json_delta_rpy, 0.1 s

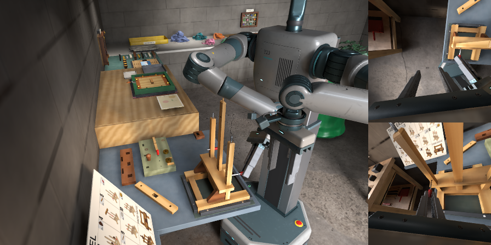R 493 189 141, 72 16 -68, -30 -81 -50, 10. L 514 333 260, -4 1 -100, -16 -99 0, 60. Base. Camera 1054 623 759, -49 -71 -50, -81 58 -3

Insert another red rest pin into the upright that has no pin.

{"right": {"position": {"x": 3.0, "y": -1.7, "z": 0.6}, "grip": 0.00}}
